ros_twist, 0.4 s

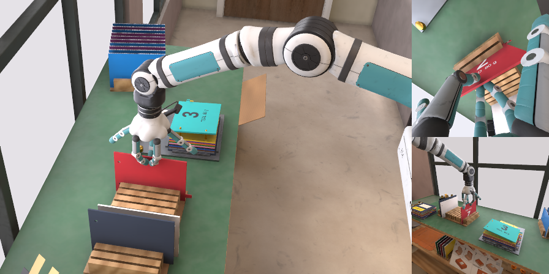R 763 -139 149, 0 1 -100, -4 100 1, 12, tips 0 -14 147, 113 -37 129, 8 11 146, -8 12 147, -113 -36 129. Base. Camera 462 920 1076, 11 -78 -61, -98 -19 6

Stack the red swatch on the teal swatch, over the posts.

twist: {linear: {x: 0.000, y: -0.001, z: -0.001}, angular: {x: 0.00, y: 0.00, z: 0.00}}
gripper: {position: 0.005}
thumb: {thumb_x: 0.000, thumb_y: 0.012, thumb_z: 0.000}
index: {index_x: 0.000, index_y: 0.000, index_z: 0.000}
middle: {middle_x: -0.007, middle_y: -0.011, middle_z: -0.001}
ring: {ring_x: 0.008, ring_y: -0.010, ring_z: 0.000}
little: {little_x: 0.000, little_y: 0.000, little_z: 0.000}
cmd_vel: {linear: {x: 0.000, y: 0.000}, angular: {z: 0.000}}
